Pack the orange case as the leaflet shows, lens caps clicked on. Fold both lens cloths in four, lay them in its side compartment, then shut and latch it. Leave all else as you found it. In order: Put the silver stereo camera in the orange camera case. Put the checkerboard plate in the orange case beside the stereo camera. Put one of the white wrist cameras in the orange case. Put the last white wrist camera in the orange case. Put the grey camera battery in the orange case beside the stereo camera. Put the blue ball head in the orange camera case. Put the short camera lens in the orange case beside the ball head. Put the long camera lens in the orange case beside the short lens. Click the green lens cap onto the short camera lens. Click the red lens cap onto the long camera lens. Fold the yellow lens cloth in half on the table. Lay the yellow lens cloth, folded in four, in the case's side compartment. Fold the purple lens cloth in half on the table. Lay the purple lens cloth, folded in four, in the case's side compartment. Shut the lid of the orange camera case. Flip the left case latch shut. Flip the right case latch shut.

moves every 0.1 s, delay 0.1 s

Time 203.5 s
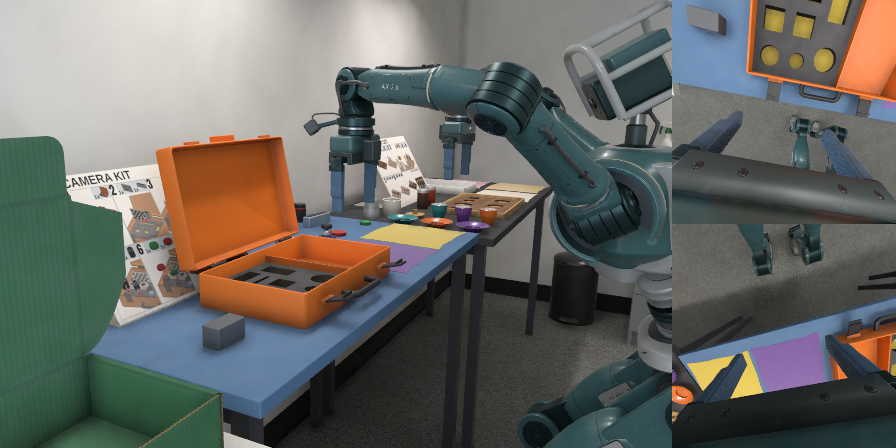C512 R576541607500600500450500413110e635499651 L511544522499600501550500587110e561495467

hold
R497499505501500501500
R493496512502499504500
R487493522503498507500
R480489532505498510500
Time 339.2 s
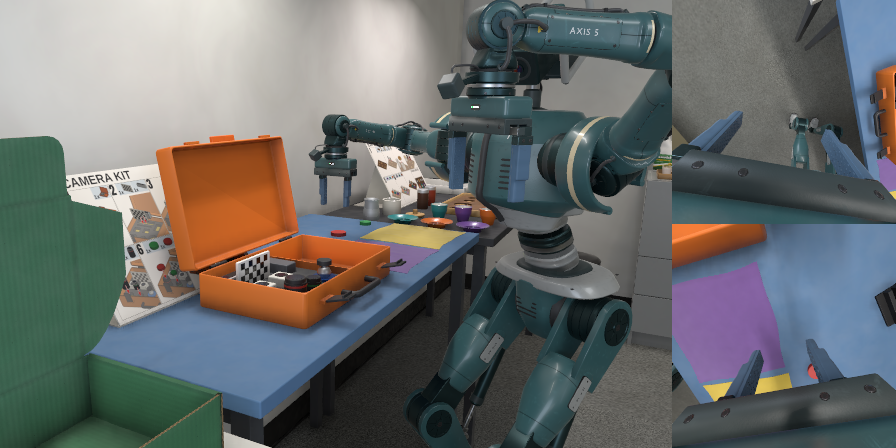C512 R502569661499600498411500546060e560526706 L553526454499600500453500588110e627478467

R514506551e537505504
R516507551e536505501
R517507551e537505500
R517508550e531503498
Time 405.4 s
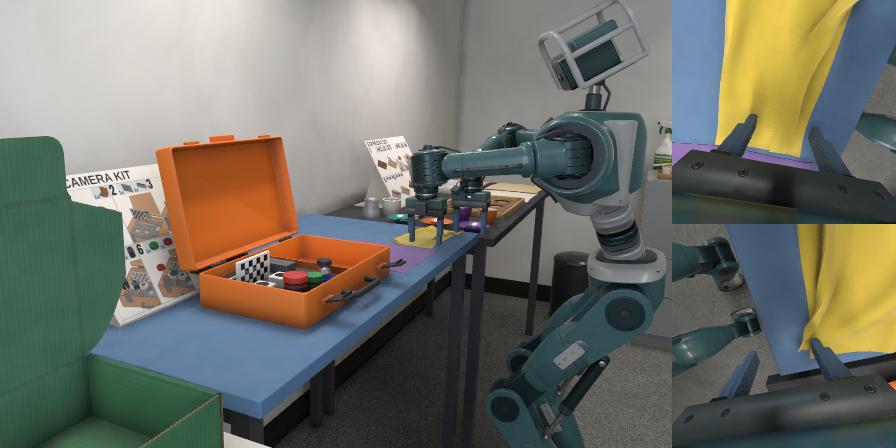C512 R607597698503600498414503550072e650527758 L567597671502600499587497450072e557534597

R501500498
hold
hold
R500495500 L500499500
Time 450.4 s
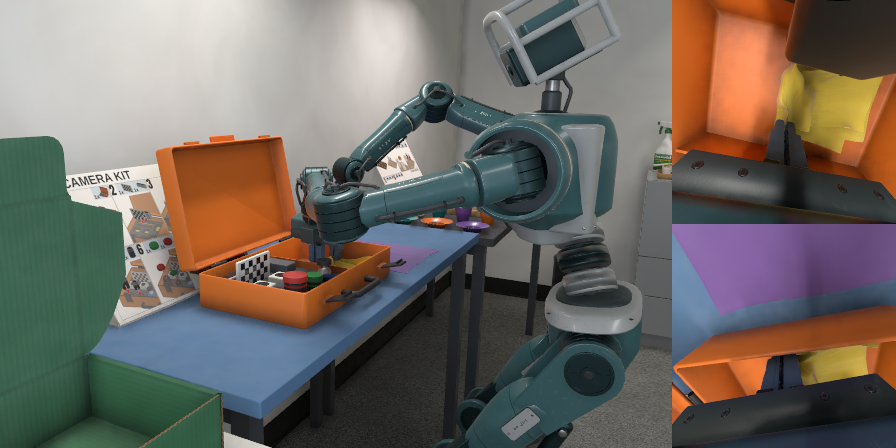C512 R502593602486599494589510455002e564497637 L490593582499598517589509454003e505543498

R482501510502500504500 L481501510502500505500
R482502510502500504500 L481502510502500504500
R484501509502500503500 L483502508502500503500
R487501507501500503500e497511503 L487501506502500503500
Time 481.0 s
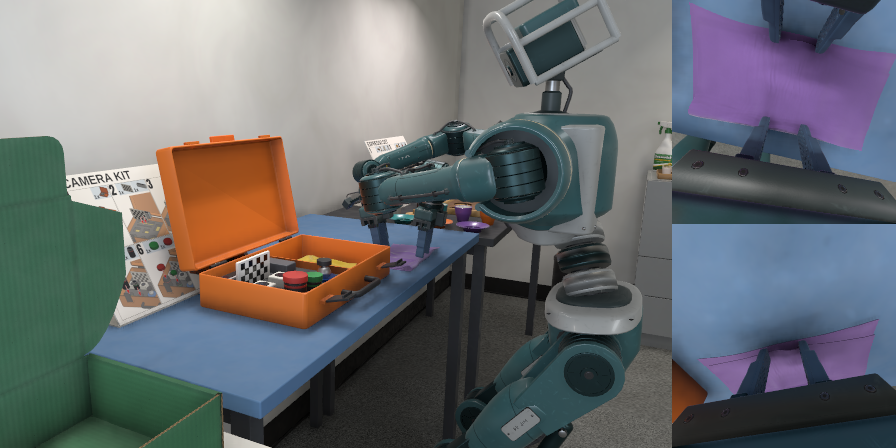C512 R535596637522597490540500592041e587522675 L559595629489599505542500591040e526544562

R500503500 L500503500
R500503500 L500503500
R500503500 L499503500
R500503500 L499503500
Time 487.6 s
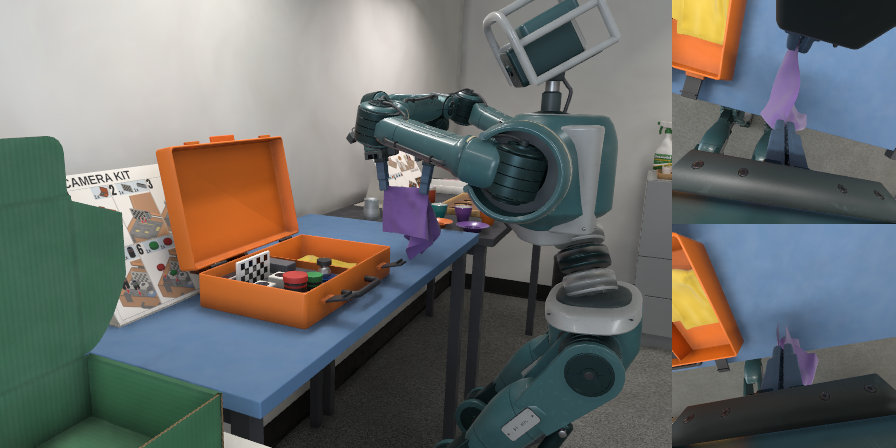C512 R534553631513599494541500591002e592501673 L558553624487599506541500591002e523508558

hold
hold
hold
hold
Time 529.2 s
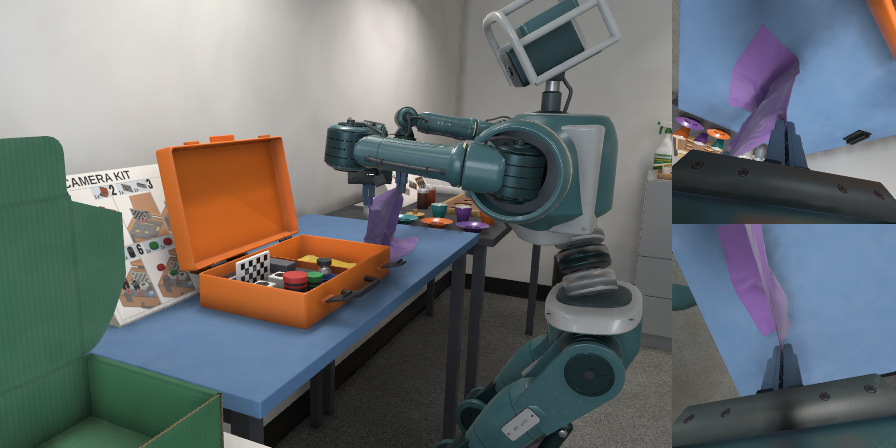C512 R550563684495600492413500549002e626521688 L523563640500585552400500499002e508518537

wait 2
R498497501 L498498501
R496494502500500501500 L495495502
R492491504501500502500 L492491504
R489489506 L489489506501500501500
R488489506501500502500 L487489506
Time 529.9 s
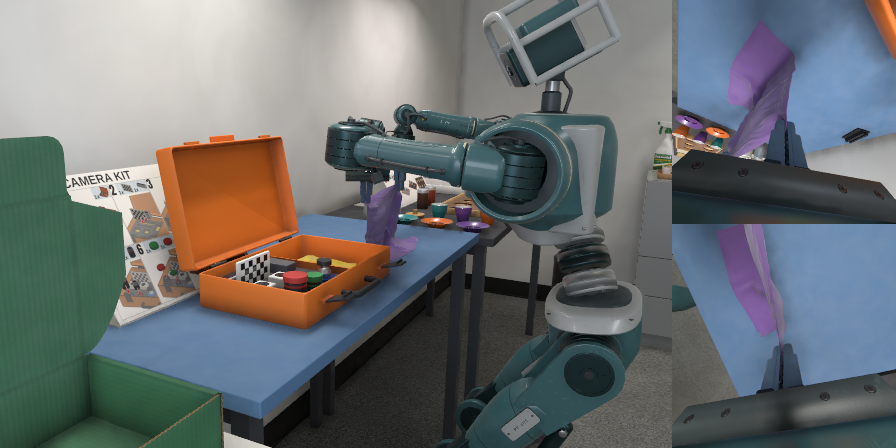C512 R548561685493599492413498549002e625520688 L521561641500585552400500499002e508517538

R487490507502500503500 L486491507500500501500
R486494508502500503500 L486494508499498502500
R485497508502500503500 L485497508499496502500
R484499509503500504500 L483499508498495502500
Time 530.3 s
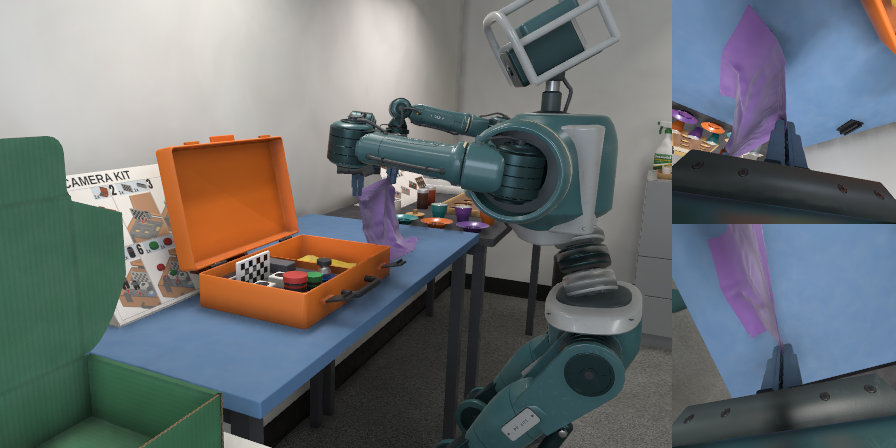C512 R542557688490599494413494549002e620519687 L515557644498585552400498498002e510516540

R484499508503500504500 L484499508497494502500
R486500508502500504500 L486500508497494502500
R488500507502500504500 L488500507498495502500
R491500505 L491500505498497501500
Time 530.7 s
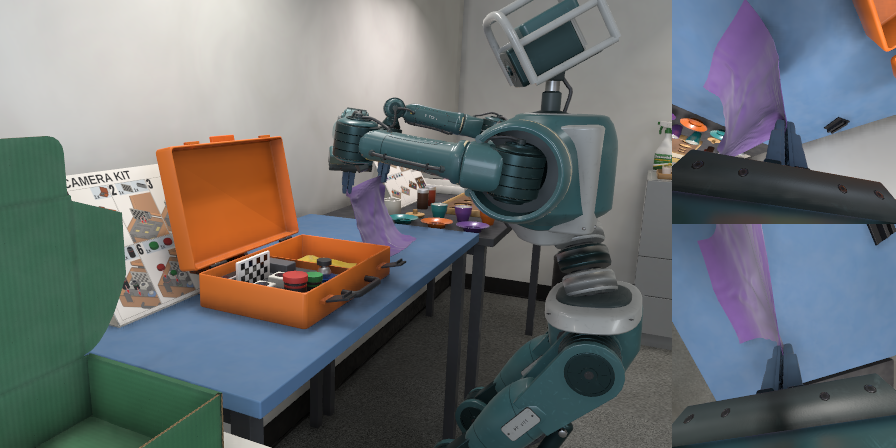C512 R535556692484599498414487549002e617519687 L508556647491587548401496490002e512515546

R494500503501500501500 L494500503499498501500e504495505
R497500502501500501500 L497500501
hold
hold
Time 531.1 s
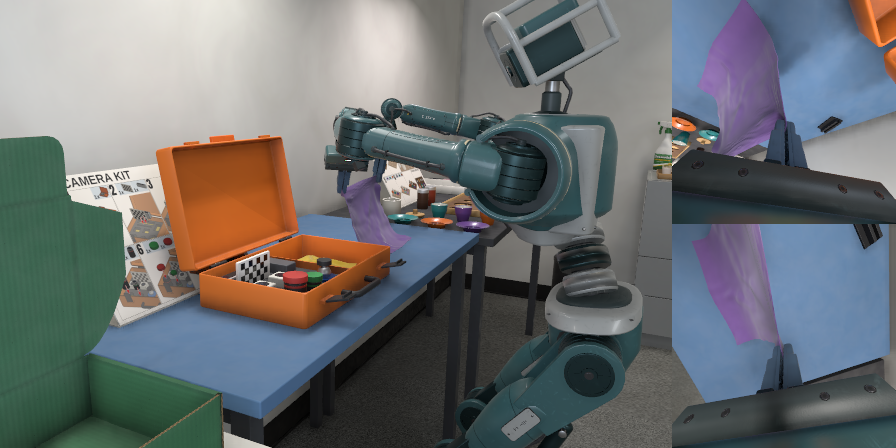C512 R532557693482598499414485549002e615519686 L506556649488588547401494486002e514514548

R500500500
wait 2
R498503501 L498503501499499500500
R495506503501500501500 L495506503499498500500
R492511505502500503500 L492510505500497501500
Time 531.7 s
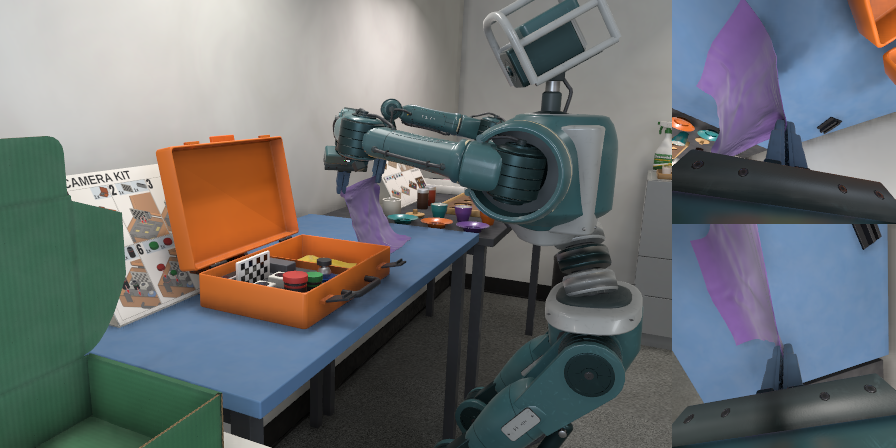C512 R531557693481598499414484549002e615519686 L505557649488588546401494485002e514514548

R491514506502500504500 L491513506500495502500
R491516506502500504500 L490515506500495502500
R491517506503500504500 L490517505500495502500
R491518505504499506500e505504501 L491518504501496503500
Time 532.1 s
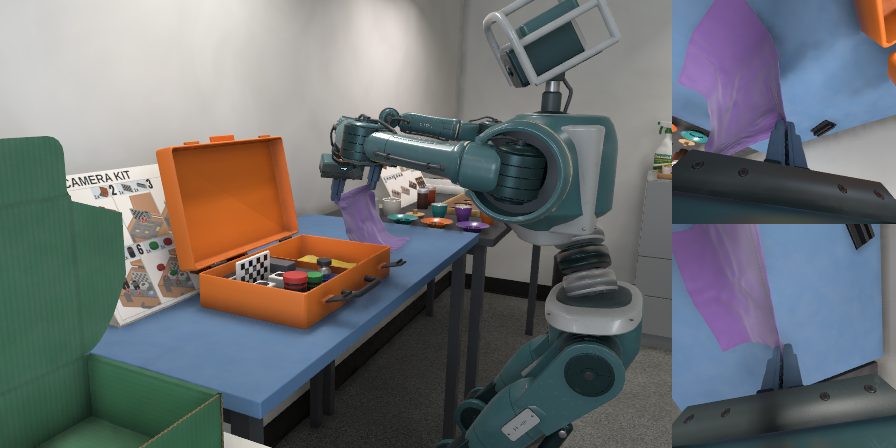C512 R527564696476597502415478548002e614522686 L501563652483588545403492479002e516517551

R492519505504499507500 L492518504502498503500
R493518505504500508500 L493518504502499503500
R494519504505500508500 L493518503502500504500e499507499
R497519501505500507500 L497518501502500504500e498506498
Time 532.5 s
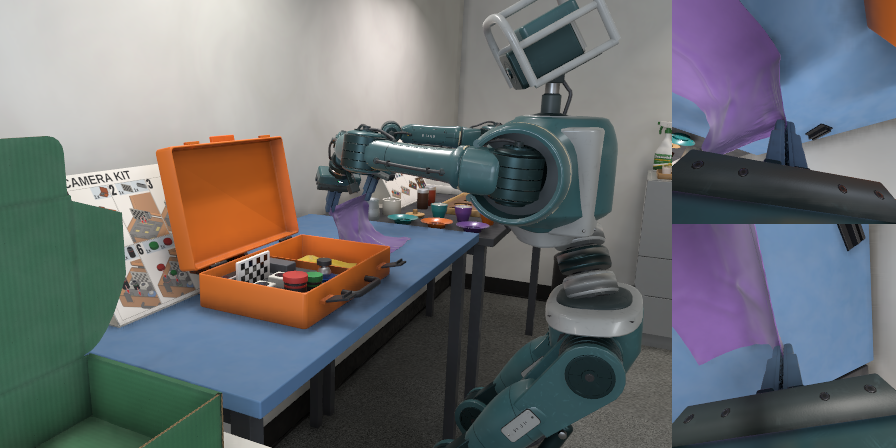C512 R524572698466594508418466546002e617524687 L497571653478586547404488476002e516522553

R501518499504500507500 L501518498502500504500e497504497
R507517496504500507500 L506517495502500504500
R511514494504500506500 L510514493502500503500
R513511491503500505500 L512512491502502502500
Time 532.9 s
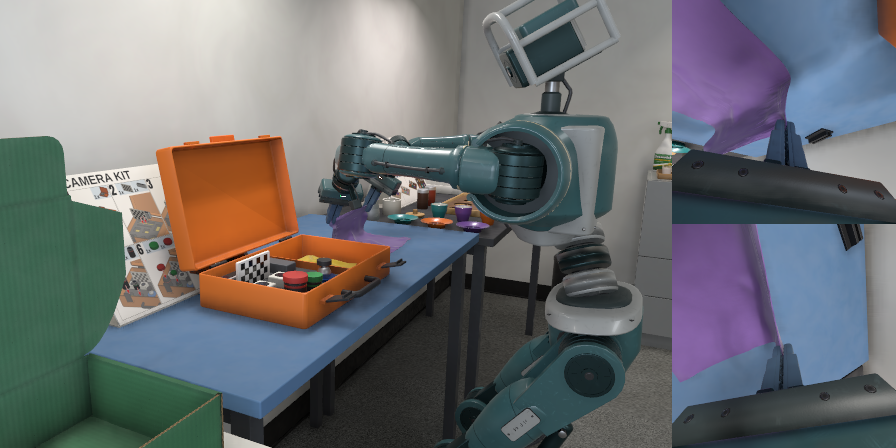C512 R525580697456589514422454543002e623527688 L499579652473583549405483475002e515524551

R514510491502500503500 L513511491501504502500
R515509491501500502500 L515509491500504502500
R516508490501500502500 L516508490500505502500
R517507490501500502500 L516507489500506502500
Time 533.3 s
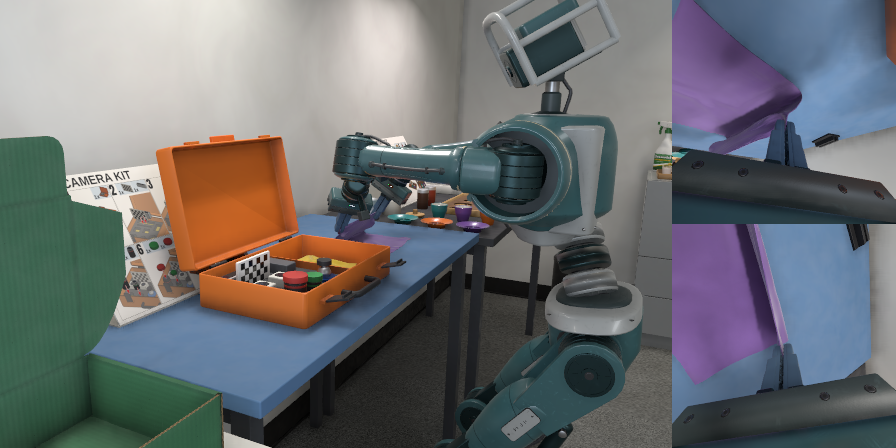C512 R531584693451586517425449542002e632529688 L505583648473581552404480480002e512525547

R517507490 L517507489500507502500
R516507490500500501500 L517507490498508502500
R516507490 L516507490496509501500
R515506491 L514506491496509501500
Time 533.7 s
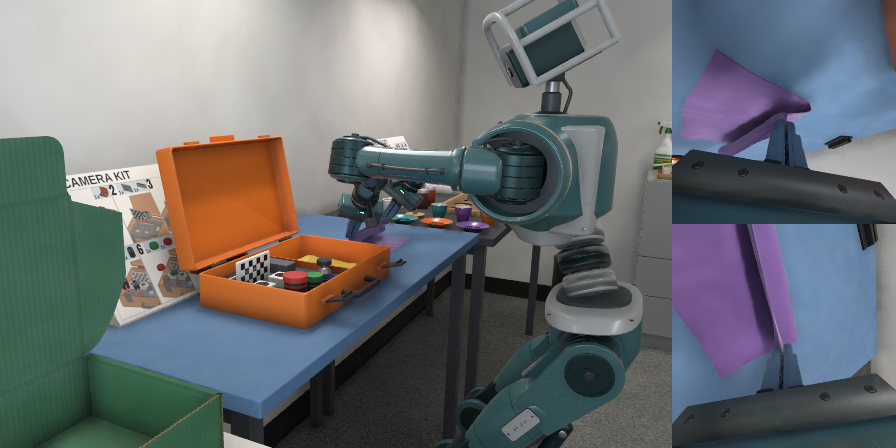C512 R539587688449585517426447542002e639530688 L512587644477581554403477492002e510525543

R512505493 L512505492497508501500
R508504495 L509503494497506501500
R505502497 L506502496498504500500
hold
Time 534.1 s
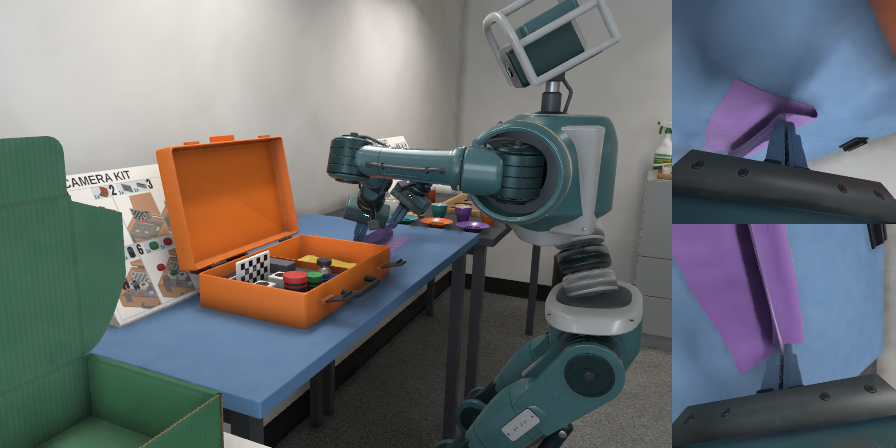C512 R544589685449585517426447542002e644530687 L517588641481583552403476503002e509524541

R501500500
L500500500
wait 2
R502501499 L502500499500500501500
R505502498501500501500 L505501498
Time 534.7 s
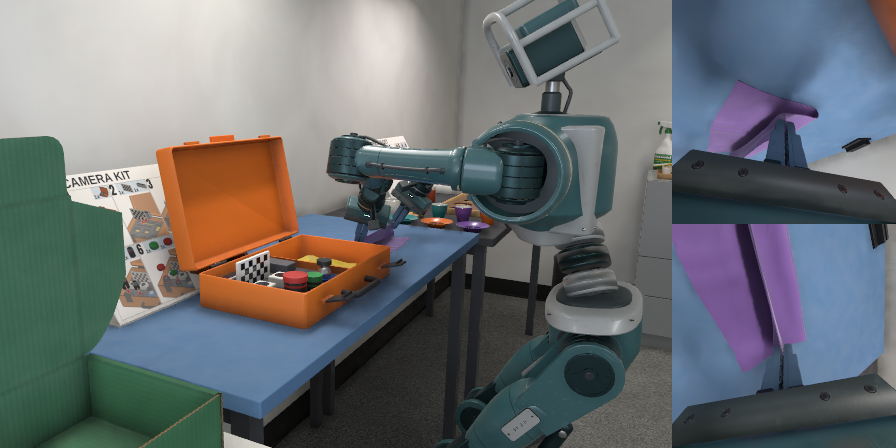C512 R544589685450585517426447542002e645530687 L518589640482583552403476504002e509524541

R508503496502500502500 L508503496501500501500
R511504495502500503500 L511504495501500502500
R512505495503500504500 L511505494501500503500
R512506495503500505500 L511506494501500503500
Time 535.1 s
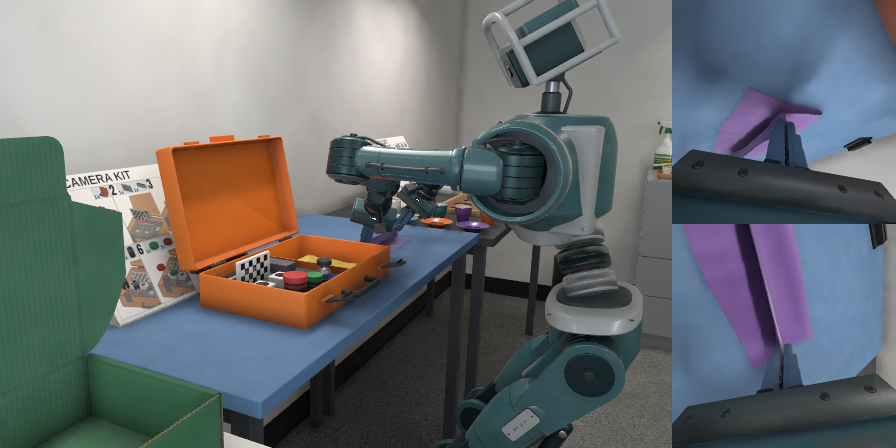C512 R548591683446582520428444540002e649530686 L522590639480582554404474504002e509525541

R510506496503500505500 L510506495501500503500e500501501
R508506496503500504500 L508505496501500502500e500500501
R505504497502500504500 L506504497501500502500e499501499
R503502498501500503500 L503504498e500502501
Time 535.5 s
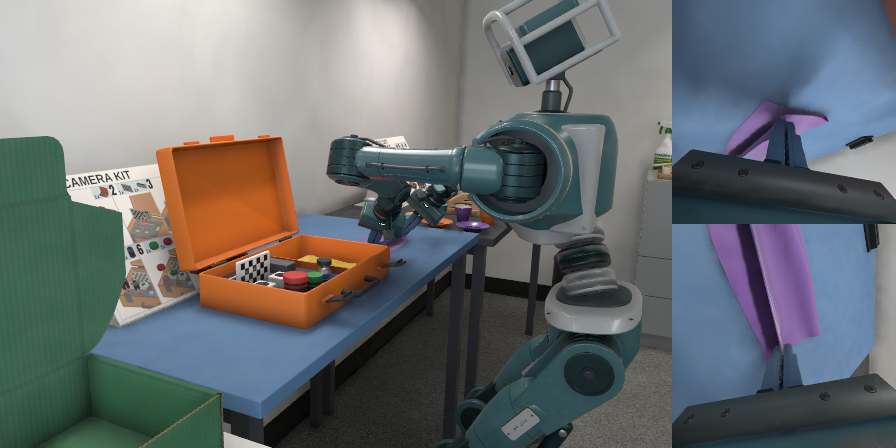C512 R552593681441577523432437538002e654529685 L526592637477580555405470503002e509525541

R502501499501500501500
hold
hold
hold
R500500500500500500511 L500500500500500500511
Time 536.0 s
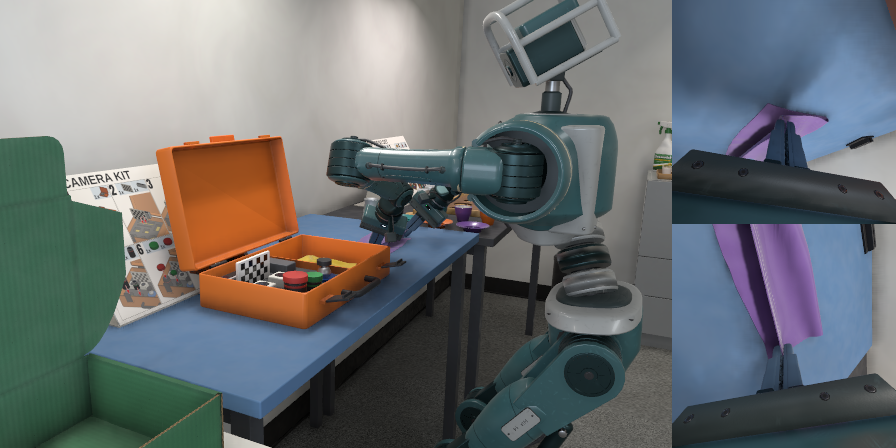C512 R553594681439576524433435537002e656530684 L526593637476580555405469503002e509526541

hold
hold
hold
hold
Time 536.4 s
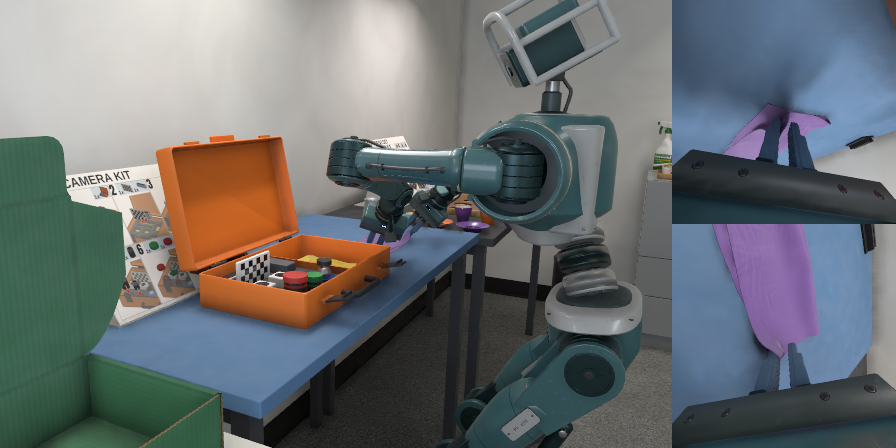C512 R553594681439576524433435537013e656530684 L526593637476580555405469503013e509526541

hold
R501499499 L501498498
R504497498 L503496496
R507493497 L504492493
R510490496 L505488491
R510487496 L505485491
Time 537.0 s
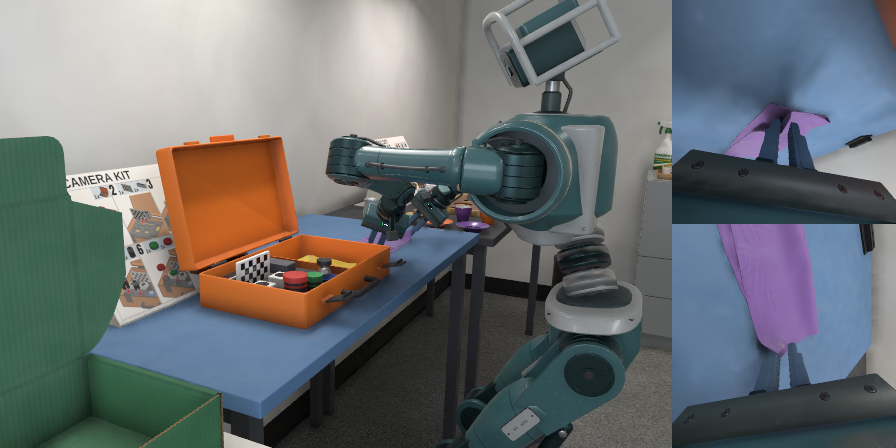C512 R555592680439576524434435537013e658529684 L527591635476580555405469503013e509525540

R509484497499501499500 L504483492499498498500
R506484498497503497500 L502484495497494496500
R503486499495506493500 L500488497494490493500
R500488499493508490500 L501490499492488491500
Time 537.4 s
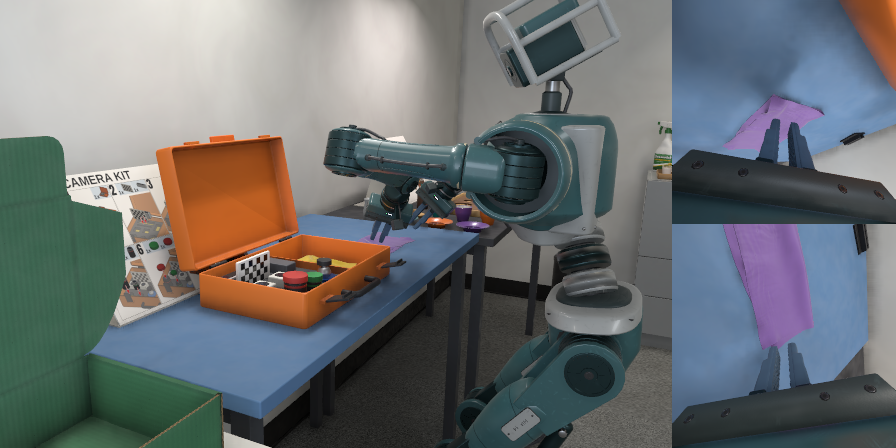C512 R559586679442578524433437540013e662527682 L529584631476581553404472500013e508520538

R499489500492509489500 L502491499492487491500
R497489501492509489500 L502491500492487491500
R495490501492509489500 L503492501492487491500
R493492501492508490500 L504493503492487491500
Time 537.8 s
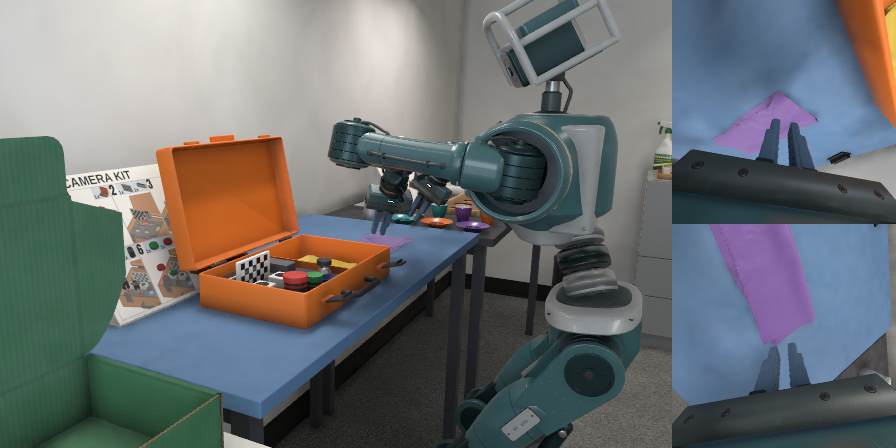C512 R558580679458588521430454555013e654528685 L530580631479590538403485483013e510517542

R492493501494507492500 L505494504493488490500
R492495502495505494500 L505496505493489491500
R493497502497504496500 L505498505494490493500
R496499501498502497500 L504499505495492495500
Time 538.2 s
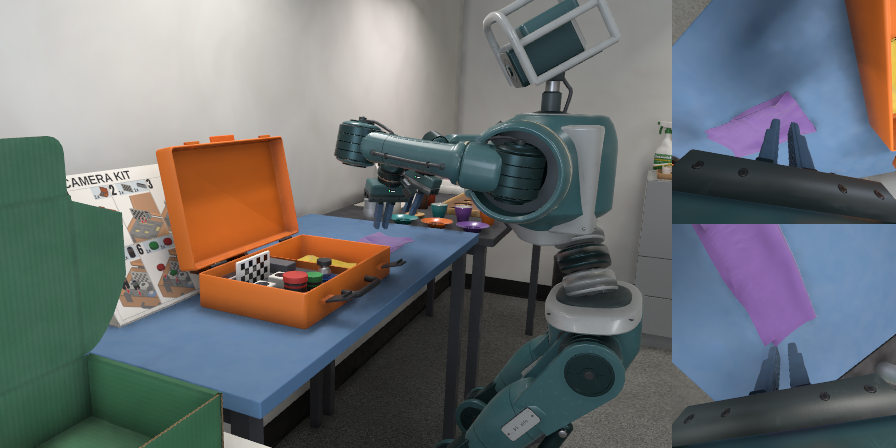C512 R555577679472595515431469566013e644528688 L532577632487596524406496466013e514517548

L503499504497494496500
L502500503499497498500
hold
L500500500500500500500
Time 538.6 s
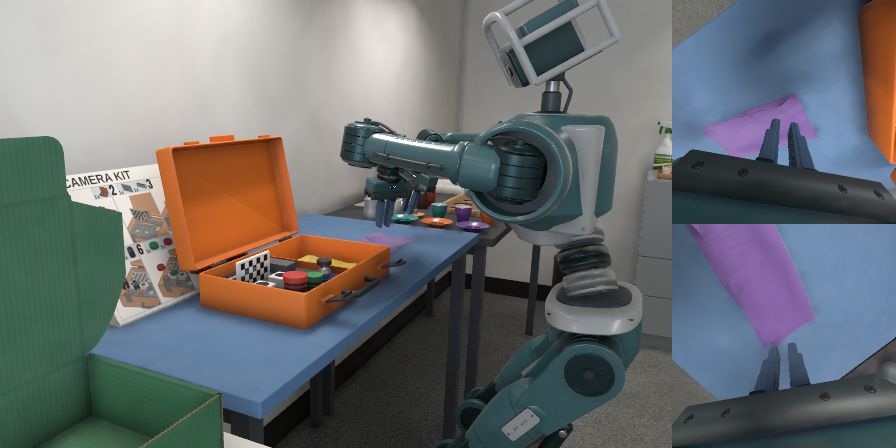C512 R554577680475596514432472568013e641528688 L533577634491598519409500458013e516518552

hold
hold
B500498499
B502491498
B504483496
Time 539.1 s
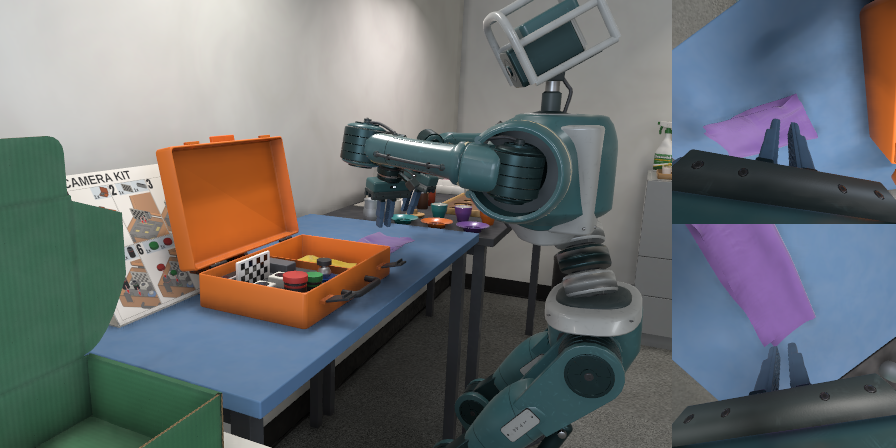C512 R554577680475596514432472568013e641528688 L534577635492598519409500458013e516518553

B505476495
B505473494
B505474494
B505478494
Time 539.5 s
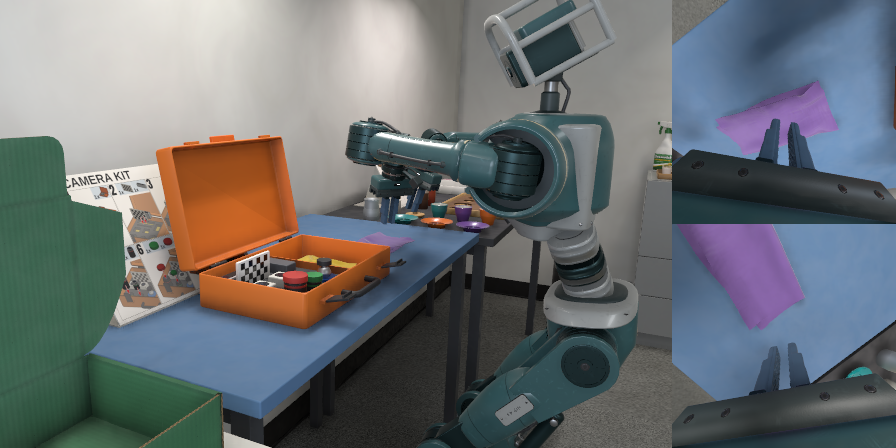C512 R560577692475596515433472569013e646528697 L538577647492598519409500459013e519518563

B503485496
B501494498
hold
hold
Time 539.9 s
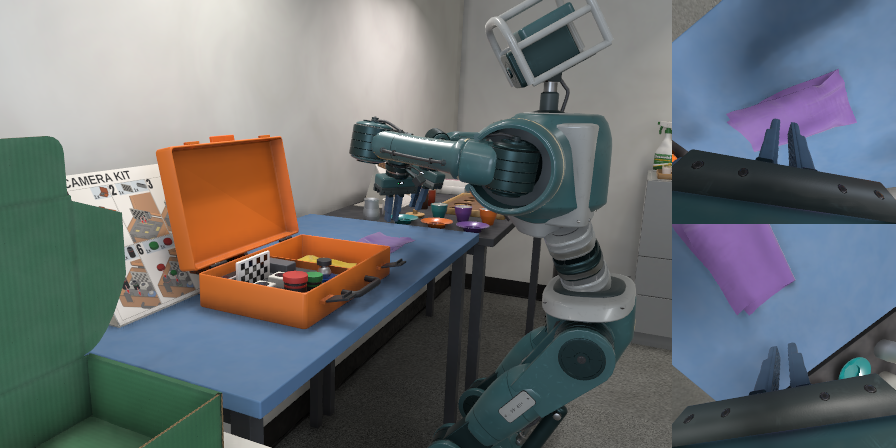C512 R563577698475596515434472569013e650528704 L540577653492598519408500460013e521518572

hold
hold
hold
hold
R498500501499503499527 L500500498499493499527
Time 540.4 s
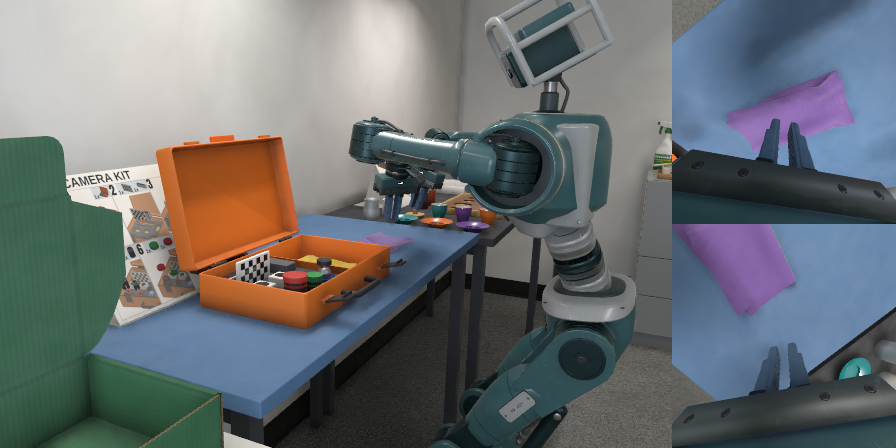C512 R562577697475596515434472569013e650528703 L540577653492598519408500460013e521518571

R496500503498506498500 L500500496499485499500
R493500504498509496500 L500500494498475498500
R491500505497512495500 L500500491497467497500
R489500505496514495500 L500500491497462496500e503496503
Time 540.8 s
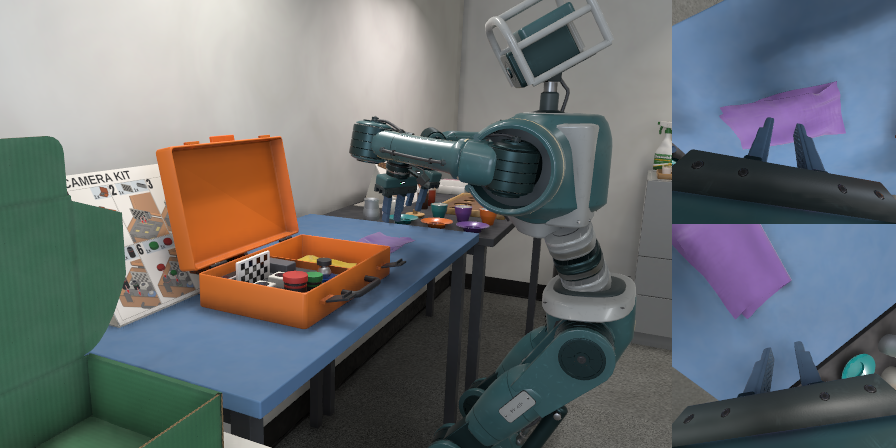C512 R561577699480597515439476575034e645528704 L540577651490598515419501441034e521518572

R488500505496515494500 L501500491496460496500e504496504
R488500505497515494500 L502500492496460496500e504497504
R488501504497515494500 L502501494497460496500
R488501504496516494500 L502501495499460496500
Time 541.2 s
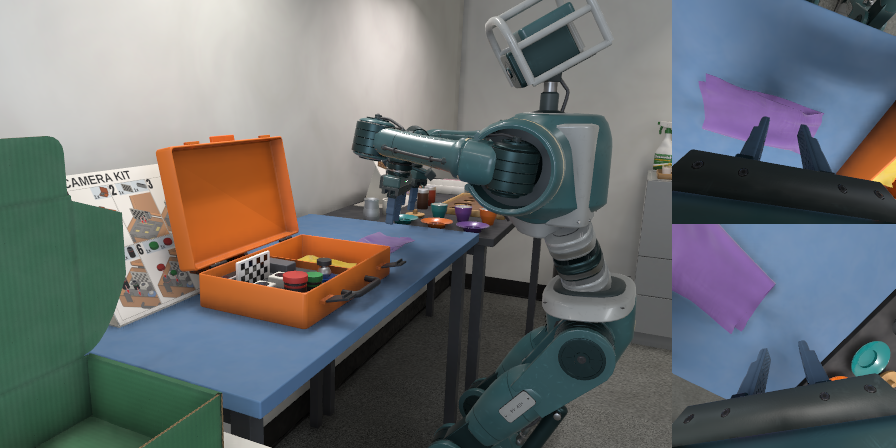C512 R555577701492599512456486588040e634528704 L541577647491599504467501406040e523516574

R488500503496515495500 L503501495501460497500
R487500502497515495500 L502501495501460497500
R485500502498515495500 L503501496501461497500e499497499
R483501500499515495500 L503501498500461497500
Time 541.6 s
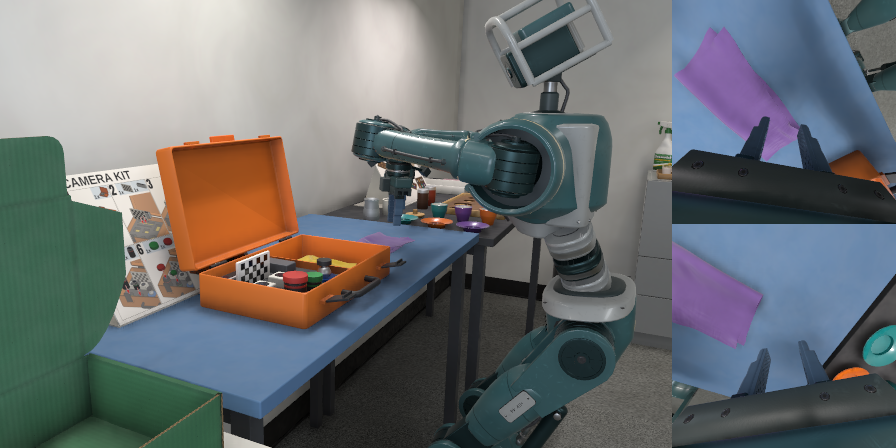C512 R550577702503600507477494597040e623528703 L542578645495600500528501404040e522518573

R482501497499515495500 L503501498501460497500
R481502495498515495500 L503502499501460498500
R481502494498515495500 L503502501501461499500e500497499
R483502492498515495500 L504502503501461499500
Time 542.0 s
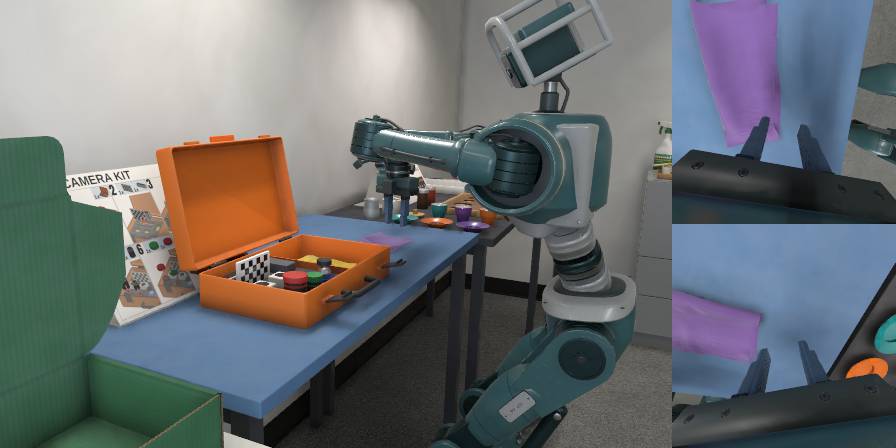C512 R542578701512599502500498600040e610528699 L543578644500600500578500437040e521517572

R484502489498515496500 L504502503500461500500
R485503486499513497500 L504502504500460500500
R485503484500511498500 L505502505501460500500e504496504
R484504480500510499500 L504503506501462500500e505495505
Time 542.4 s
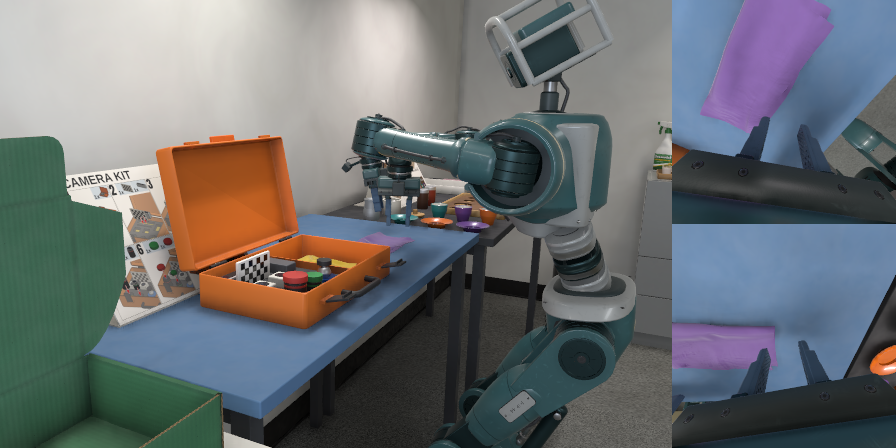C512 R534579696519598496522500597040e599529694 L545579646500600501600500492040e522516573

R482505476500510499500 L503504506500463500500
R482506474500510499500 L504504507500465500500
R482506474500509500500 L504505507500466501500
R484505476500509500500 L504505507501466501500
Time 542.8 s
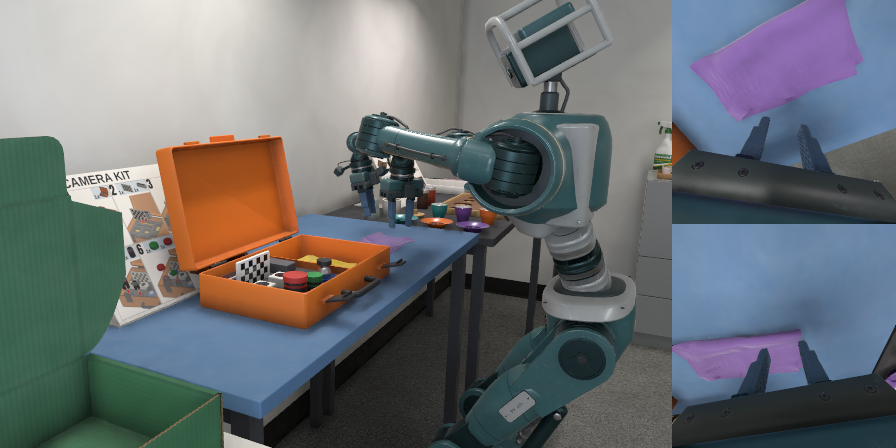C512 R527581686520598492538499593040e591530689 L546581648499600502588500547040e525515576

R485505477499508500500 L504505506501467500500e506499507
R487506479499505500500 L503506505500475500500e506499506
R490506482500503500500 L503506506500485500500
R492505485 L502506504500492500500
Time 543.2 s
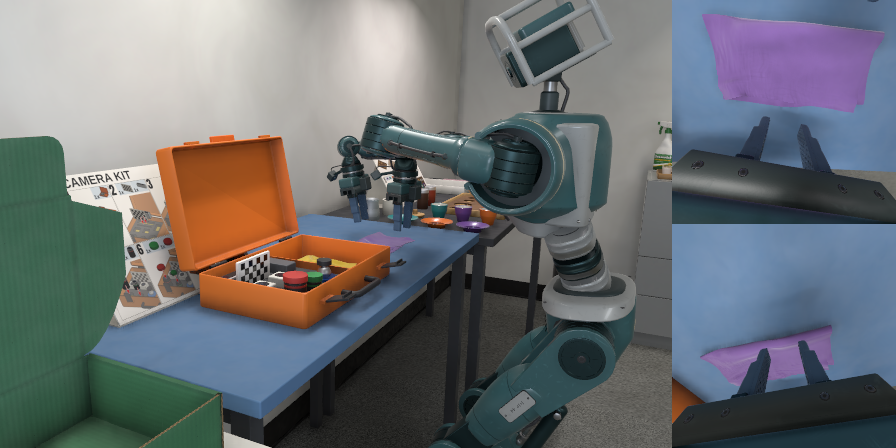C512 R520584676519598489548500588040e585531683 L548583651498600502557500582040e528516579

R494503488500501500500 L502505503500496500500
R496502491 L502503502
R497502494 L501502501
hold
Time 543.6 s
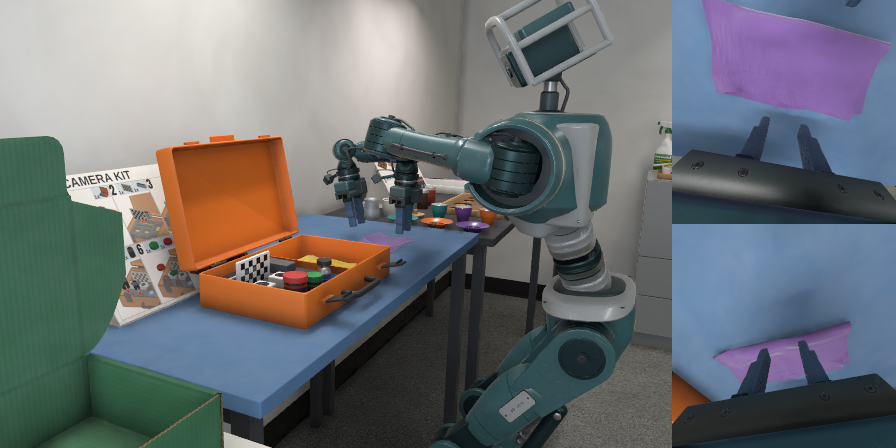C512 R518585670519598489550500587040e582532680 L549585653498600501550500586040e529517581

hold
hold
R502502498 L500502501500499500500
R504504495 L500504501500498500500
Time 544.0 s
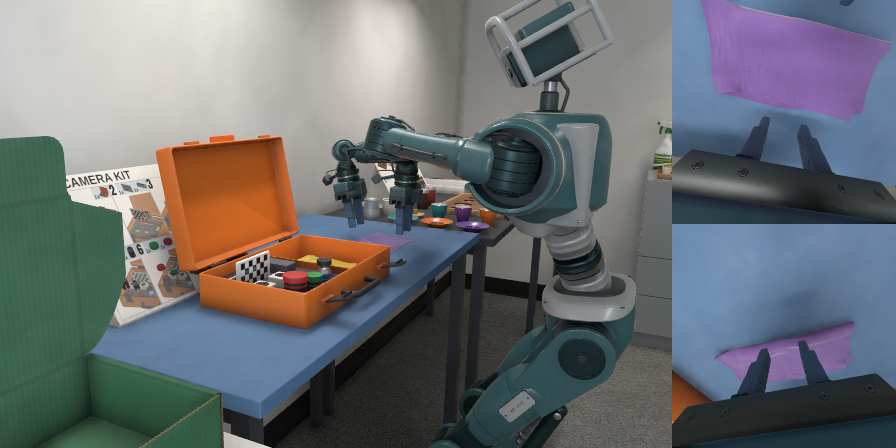C512 R517586669519598489550500587040e582532680 L549586653498600501550500586040e529517581

R506508494501498501500 L500507502500498500500
R507511492501497501500 L499509503500498500500
R508513492500497501500 L499511503500497500500
R507514494500497501500 L500511503500497500500
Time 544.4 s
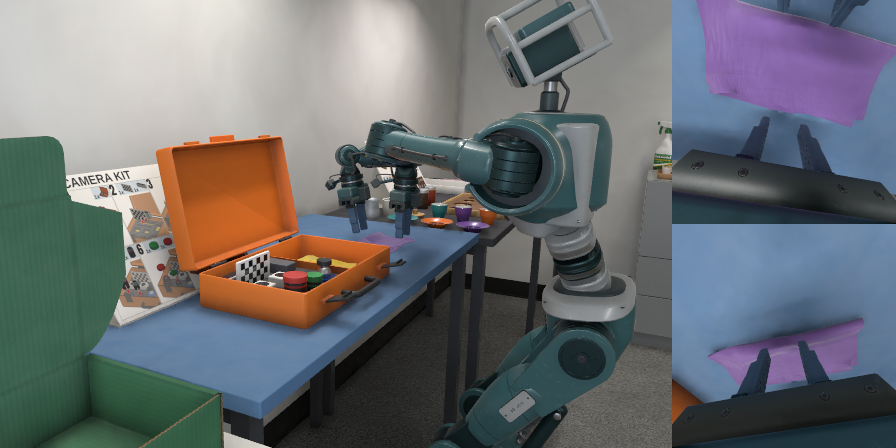C512 R520589666518598491547500588040e584534682 L549589654498600501547500588040e530519582

R505513496 L500510503500498500500
R503511498500499500500 L499508502500498500500
R502508499500499500500 L499506501
R501505499 L500504501500499500500
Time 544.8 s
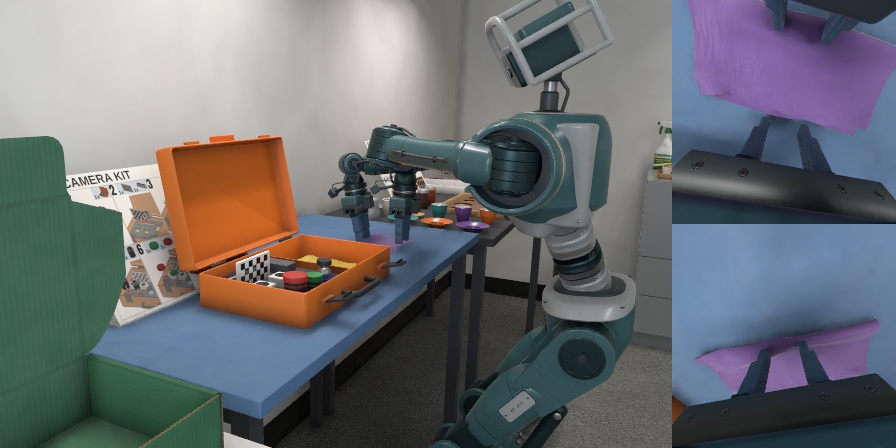C512 R522595665518598491545500590040e586537684 L548593655498600501544500590040e531522583

R500503500
R500501500
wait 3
R500501500
R500502500
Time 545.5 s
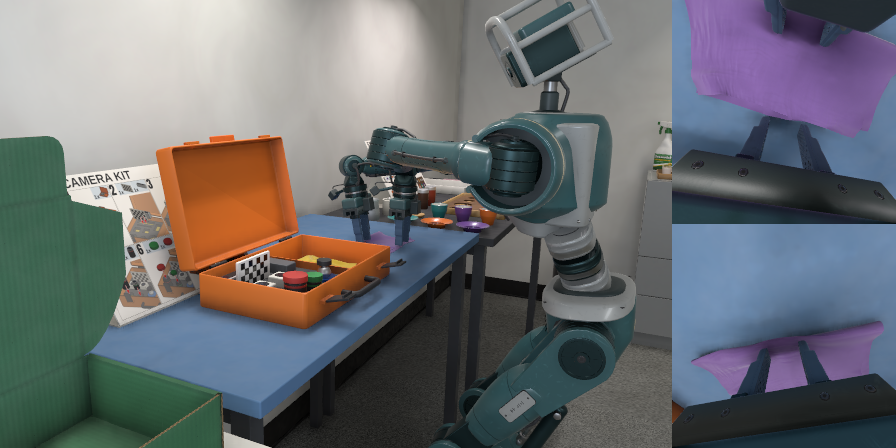C512 R523596665518598491544500590040e586538684 L549594655498600501543500590040e531523584

R500503500
R500503500
R500503500
R499503500
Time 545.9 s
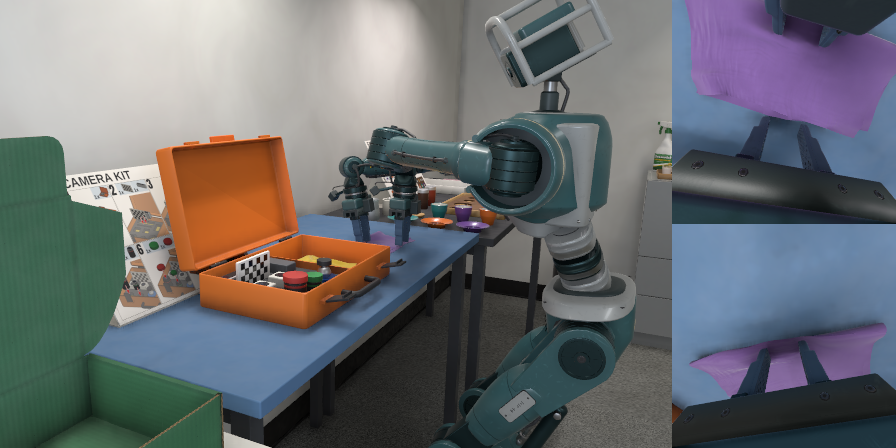C512 R523597665518598491544500590040e586539683 L549594655498600501543500590040e531523584

hold
R500500500
hold
hold
hold
